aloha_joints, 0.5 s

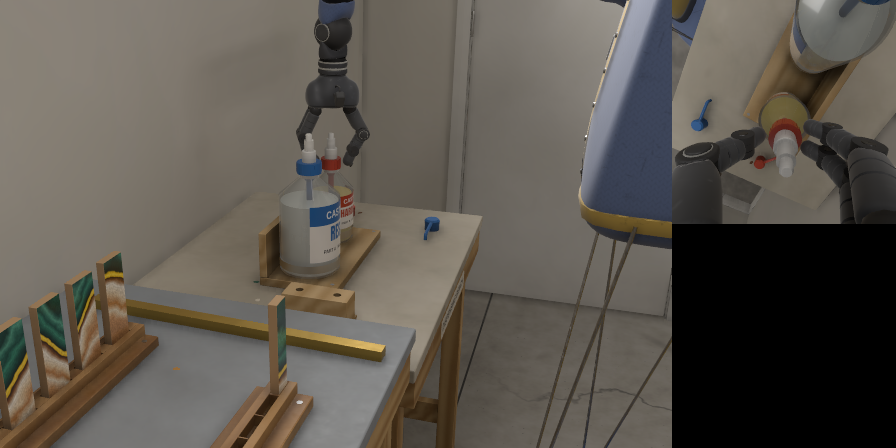R joints 107 36 -114 112 -72 7 134, 707 -167 201, 1 0 -100, 86 51 1, 47, tips 0 -36 176, 15 34 178, -15 34 178. Torso joints 676. Base. Camera 75 1331 667, 36 -86 -36, -92 -38 0
[1.870, 0.626, -1.991, 1.963, -1.258, 0.115, 2.345, 0.31, 0.000, -0.036, 0.176, 0.015, 0.034, 0.178, -0.015, 0.034, 0.178, 0.676, 0.000, 0.000, 0.000]

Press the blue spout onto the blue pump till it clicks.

[1.966, 0.615, -2.032, 1.979, -1.239, 0.188, 2.361, 0.31, 0.000, -0.036, 0.176, 0.015, 0.035, 0.178, -0.015, 0.035, 0.178, 0.676, 0.000, 0.000, 0.000]
